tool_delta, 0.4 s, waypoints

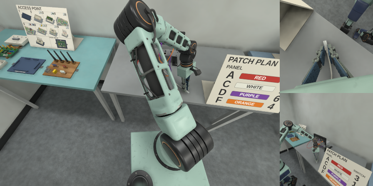R 304 615 418, 24 94 -25, -73 1 -69, 12. Base. Camera 640, 0 85 53, 100 0 0

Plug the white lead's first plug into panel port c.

R448579418518500452488 B500500500
